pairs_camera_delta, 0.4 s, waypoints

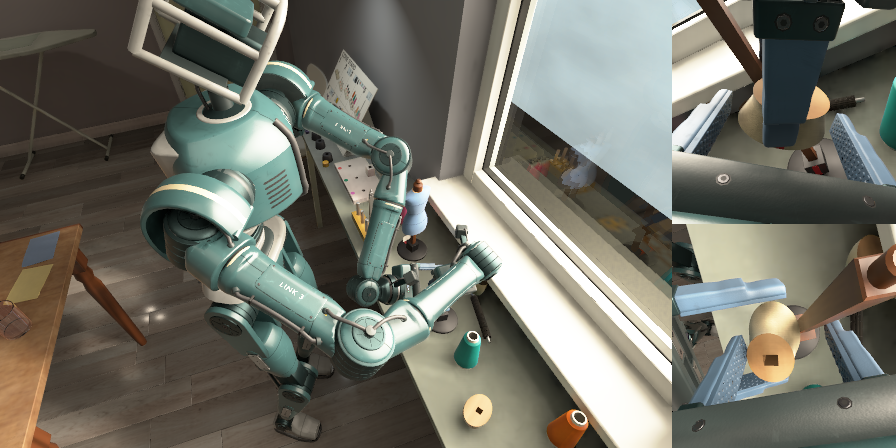R 266 138 927, -2 33 94, 97 -22 10, 68. L 255 155 945, 93 3 36, 4 98 -21, 88. Base. Camera 941, -8 -70 -71

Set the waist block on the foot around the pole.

R: position x=+0 y=+0 z=+0 rotation rx=+0.6 ry=+0.1 rz=+0.6 grip=-1 | L: rotation rx=-0.3 ry=+0.2 rz=-0.1 grip=-38 | base forward=+0 left=+0 turn_left=+0.0
